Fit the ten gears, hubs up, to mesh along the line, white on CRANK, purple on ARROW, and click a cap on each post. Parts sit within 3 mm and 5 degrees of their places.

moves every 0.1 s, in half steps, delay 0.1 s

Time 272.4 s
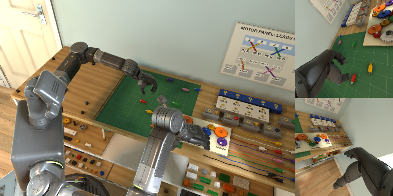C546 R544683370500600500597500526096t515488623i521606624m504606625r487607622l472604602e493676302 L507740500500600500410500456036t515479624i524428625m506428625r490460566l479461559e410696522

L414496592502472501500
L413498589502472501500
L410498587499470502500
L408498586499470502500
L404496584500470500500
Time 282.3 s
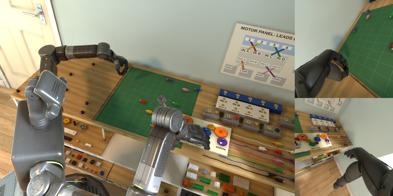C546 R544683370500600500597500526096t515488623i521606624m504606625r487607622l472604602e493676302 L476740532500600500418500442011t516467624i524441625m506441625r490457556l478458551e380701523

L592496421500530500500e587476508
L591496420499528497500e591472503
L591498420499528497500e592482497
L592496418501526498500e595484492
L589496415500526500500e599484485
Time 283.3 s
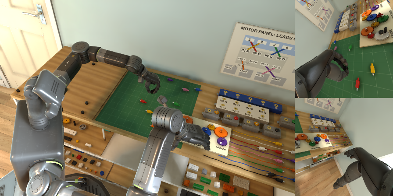C546 R544684370500600500597500526096t515488623i521606624m504606625r487607622l472604602e493676301 L521740492500600500401500484010t516467624i524441625m506441625r490457555l478458551e426694517

L583496410500520500500t499493498e591490449
L581498409500518500500e595492439
L580496411499512497500e588496435
L575498415499508497500
L565502427
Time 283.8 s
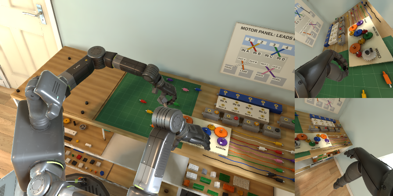C546 R544683370500600500597500526096t515488623i521606624m504606625r487607622l472604602e493676302 L542740471500600500400500498010t515467624i524441625m506441625r490457555l478458551e448692503

L552510440
L536516459
L524518470501500498500
L512518484
L504518493
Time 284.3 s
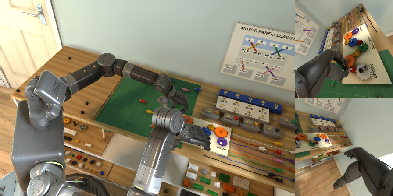C546 R544683370500600500597500526096t515488623i521606624m504606625r487607622l472604602e493676302 L553744459500600500400500499010t515467624i524441625m506441625r490457555l478458551e457695493

L500514500
L497510501
L497504501
hold
hold
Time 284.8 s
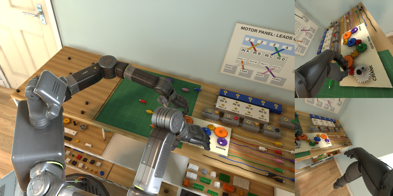C546 R544683370500600500597500526096t515488623i521606624m504606625r487607622l472604602e493676301 L553747458500600500400500499010t515467624i524441625m506441625r490457555l478458551e458696493

hold
hold
L496498502
L493498503
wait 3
L498508499
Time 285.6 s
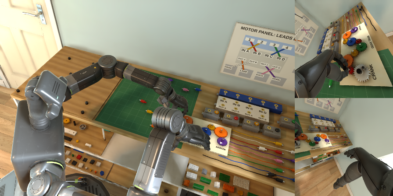C546 R544683370500600500597500526096t515488623i521606624m504606625r487607622l472604602e493676301 L553747459500600500400500499010t515467624i524441625m506441625r490457555l478458551e457696494

L498516499
L497518501
L499512502
L497508501e501500498
L497508501
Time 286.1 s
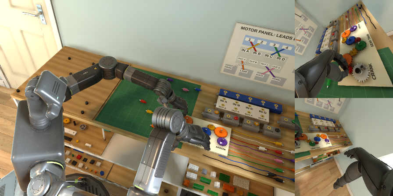C546 R544684370500600500597500526096t515488623i521606624m504606625r487607622l472604602e493676302 L553751459500600500400500499010t515467624i524441625m506441625r490457555l478458551e457698494

L498506499
L498508499
hold
L497502501
hold
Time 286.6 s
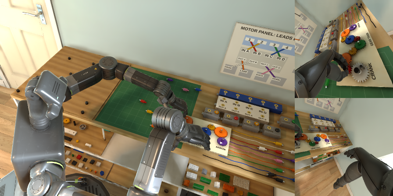C546 R544683370500600500597500526096t515488623i521606624m504606625r487607622l472604602e493676302 L553752459500600500400500499010t515467624i524441625m506441625r490457555l478458551e457698494

hold
Lt500497499i500501500m500502499
Lt500501500i500501500m500501500
Li500499500m500499500
L497496501t500501500i500498500m500498500
L497490501t500502500i500497500m500497500
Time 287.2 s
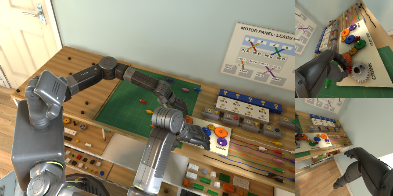C546 R544683370500600500597500526096t515488623i521606624m504606625r487607622l472604602e493676302 L553752459500600500400500499013t515468624i524441625m506440626r490457555l478458551e457698494

L498482499t500503500i500497500
L503476499499500497500t500502500i500497500m500497500r500500501l500500501
L509474501500500493500r500502504l500501504
L515480502500500488500r500503505l501503504
L519488503500500486500i500499500r500502506l500501504
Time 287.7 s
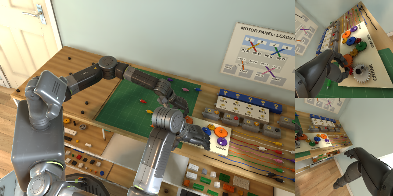C546 R544683370500600500597500526096t515488623i521606624m504606625r487607622l472604602e493676302 L554749459503600500400503500019t515471624i524436625m506436625r490459558l478459553e457697494

L515498502500500488500l500500502
L506502502500500493500l501500502
L500504500r500500502l501500502
L498506499r500500502
L498514499r500500502l500500502
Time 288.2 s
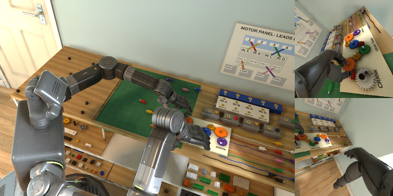C546 R544683370500600500597500526096t515488623i521606624m504606625r487607622l472604602e493676302 L557749459509600500400509499020t515471624i524436625m506436626r490460564l479460557e457698494

L497524501r500500502
L497534501500500500500t500500501
L499540502t501501501l500500501
hold
L501534503
